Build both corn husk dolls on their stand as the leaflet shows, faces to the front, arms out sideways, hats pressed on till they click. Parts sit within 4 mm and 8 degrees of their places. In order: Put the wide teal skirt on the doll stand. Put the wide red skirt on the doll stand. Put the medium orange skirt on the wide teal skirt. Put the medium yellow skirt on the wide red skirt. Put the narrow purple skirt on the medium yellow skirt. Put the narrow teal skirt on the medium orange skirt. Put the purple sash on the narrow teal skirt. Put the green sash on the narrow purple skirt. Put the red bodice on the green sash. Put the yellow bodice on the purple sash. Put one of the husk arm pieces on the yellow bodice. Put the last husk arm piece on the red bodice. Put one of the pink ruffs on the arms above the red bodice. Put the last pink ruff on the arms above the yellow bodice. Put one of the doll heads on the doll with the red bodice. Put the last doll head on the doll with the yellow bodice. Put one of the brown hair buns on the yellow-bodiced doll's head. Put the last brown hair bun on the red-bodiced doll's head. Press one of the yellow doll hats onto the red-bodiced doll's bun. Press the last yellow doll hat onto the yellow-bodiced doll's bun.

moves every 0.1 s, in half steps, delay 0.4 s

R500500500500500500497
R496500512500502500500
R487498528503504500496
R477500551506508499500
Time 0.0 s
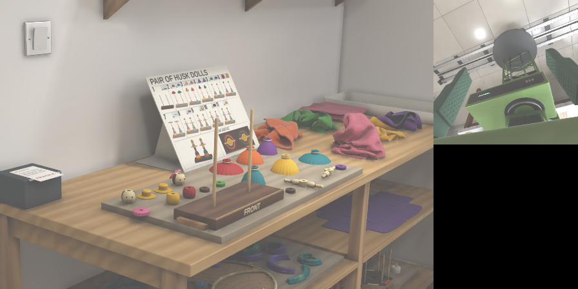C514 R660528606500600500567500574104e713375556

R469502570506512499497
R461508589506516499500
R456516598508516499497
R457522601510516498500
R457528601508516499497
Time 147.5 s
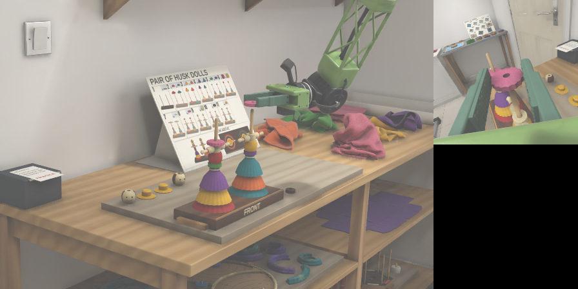C514 R521579683418502443443500582039e616482669

R500530500
R500538500
R500540500
R500538500
R500532500
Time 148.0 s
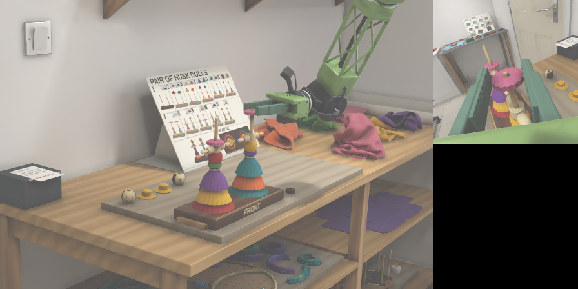C514 R521584683418502443443500582039e615486671

R500526500
R500518500
R500510500
hold
hold
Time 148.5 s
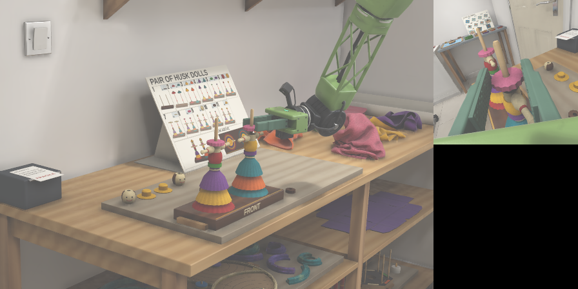C514 R521594683418502443443500582039e613494673

R500502500500500500511
hold
hold
hold
hold
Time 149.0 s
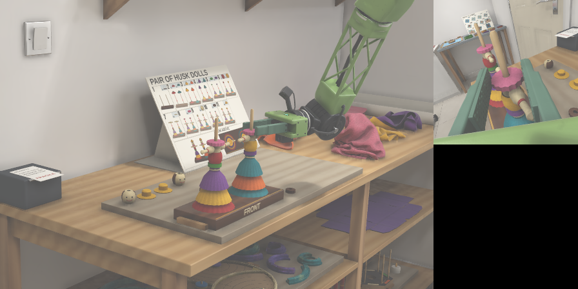C514 R521596683418502443443500582039e612496673

hold
R512492510501500496500
R522486520505500491500
R522478533507500485500
R507480542510502478500
R487484548513506474500
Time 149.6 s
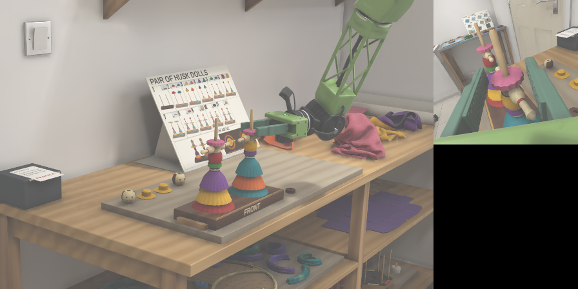C514 R521596683418502443443500582050e612496673

R469486555514508473500
R445500556514510470500
R426512556515514469500
R416526550516516467500
R410538545514518467500
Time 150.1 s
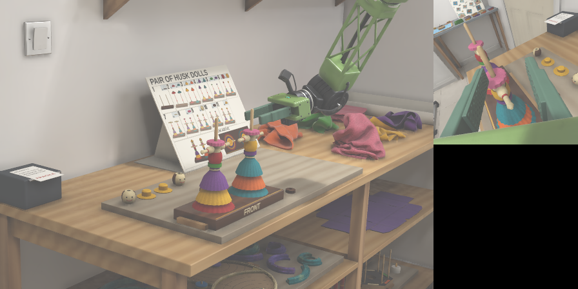C514 R522591694418521447446503584050e618487674

R409550537512522469500
R411558528512524469500
R414562523513526472500
R421572518511528473500
R429580515510530475500
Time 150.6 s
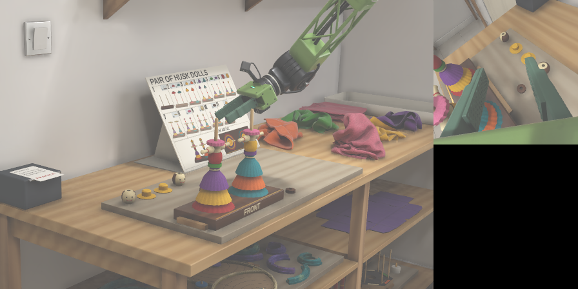C514 R502597707423551461458506591050e611488669

R439580512510530478500
R454576509511528480500
R472570506509524482500
R487554503507518488500
R496536502505512494500
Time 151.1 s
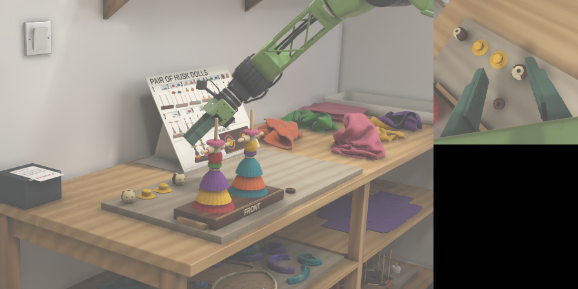C514 R482613713431570482480506598050e597503661

R500518500503506497500
hold
hold
hold
R500520500
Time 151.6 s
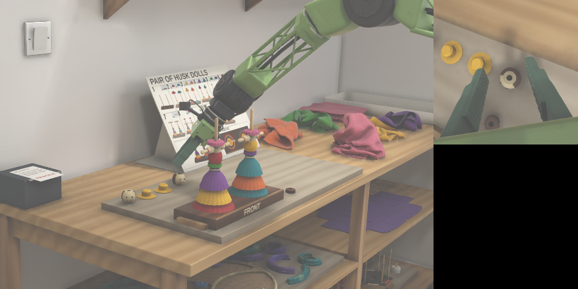C514 R476629714439580499499500600050e589514655

R500538500
R500546500
R500540500
R501532498
R500524500
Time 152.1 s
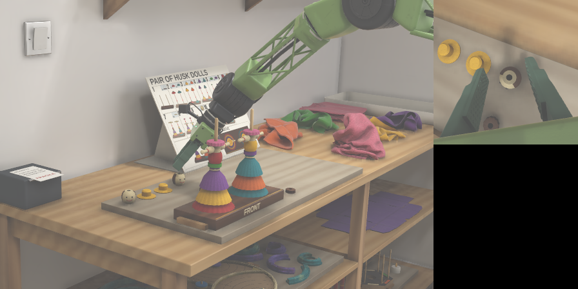C514 R476632714440580500500500600050e588515655

R500510500
R500506500
hold
R500502500
R500500500500500500476
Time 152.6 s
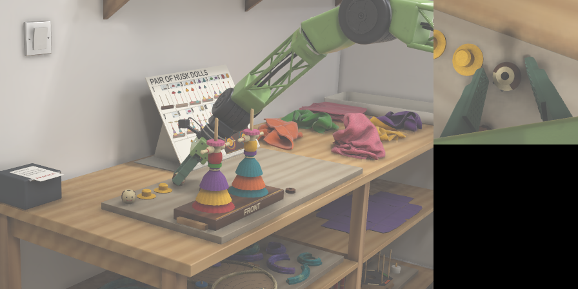C514 R476641714440580500500500600050e587523656

hold
hold
hold
hold
hold
hold
